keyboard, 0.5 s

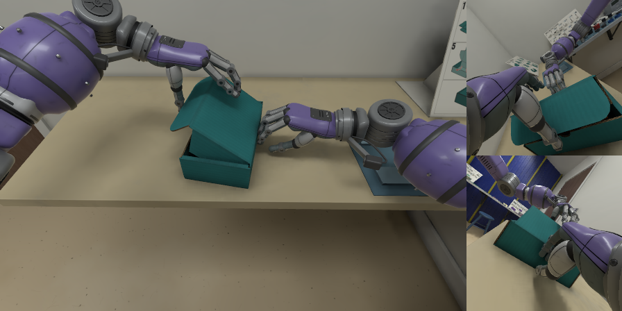R 78 346 360, -64 75 14, -74 -66 16, 18, tips 15 29 124, 21 64 126, 4 61 124, -12 65 121. L -49 260 399, 37 93 0, -93 37 2, 96, tips 14 18 121, 21 -103 125, 4 -106 126, -13 -107 122. Base. Head 0 47. Camera 1143, 0 73 68, 100 0 0

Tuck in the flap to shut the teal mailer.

R> z4 middle 0 3 0 L> d21 f5 s6 l7 x13 thumb 0 -5 2
